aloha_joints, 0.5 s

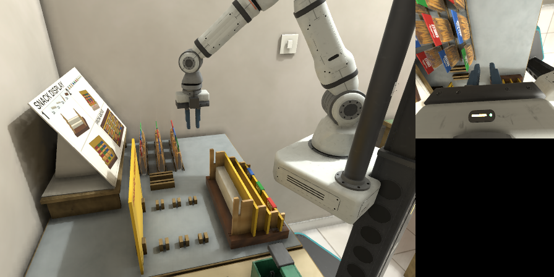R joints -45 25 108 0 47 70, 411 353 165, -1 0 -100, -42 -91 0, 22. Torso joints 495. Base. Camera -288 836 537, 70 -55 -45, -62 -79 0
[-0.787, 0.431, 1.890, 0.005, 0.825, 1.218, 0.20, 0.495, 0.000, 0.000, 0.000]

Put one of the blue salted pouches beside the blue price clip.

[-0.694, 0.617, 1.604, 0.000, 0.919, 1.129, 0.20, 0.495, 0.000, 0.000, 0.000]
